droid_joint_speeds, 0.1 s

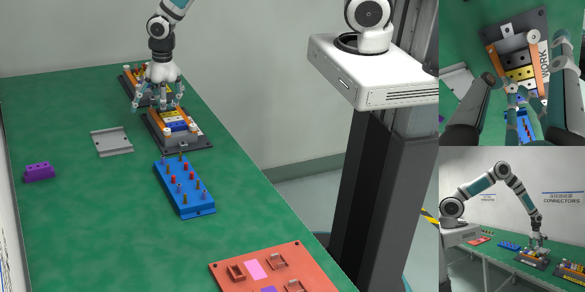R joints 26 48 98 0 35 -142, 554 -238 93, -1 1 -100, -44 90 1, 18, tips 0 -16 145, 100 -32 140, 10 14 146, -10 14 146, -90 -29 145. Torso joints 783. Base. Camera 797 1233 884, -23 -81 -53, -97 26 3

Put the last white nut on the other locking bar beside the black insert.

[0.19, 0.26, -0.54, 0.00, 0.27, -0.38, 0.98, 0.000, 0.000, 0.000, 0.000, 0.000, 0.000, -0.017, 0.009, 0.000, 0.012, 0.010, 0.007, 0.000, 0.000, 0.000, 0.000, 0.000, 0.000, 0.00]
